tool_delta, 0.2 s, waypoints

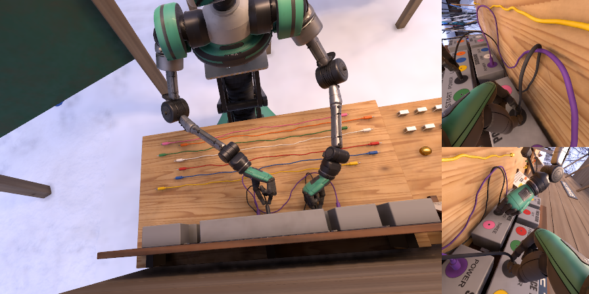R 9 864 115, 9 37 -92, 100 -4 8, 0, tips 15 37 124, 16 56 126, 6 43 74, -10 40 66, -22 39 59. L 202 974 103, 20 56 -81, 98 -16 13, 0, tips 14 -38 124, 16 -61 124, 7 -45 62, -10 -43 56, -22 -42 51. Base. Camera 1021, -17 92 36, 98 18 0

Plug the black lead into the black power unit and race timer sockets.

R500500501500500500501t500506499i501494498m500500499r500501498l500500500 L499500501500500500501t501484494i502516494m500500500r500500500l500500500 B500500500
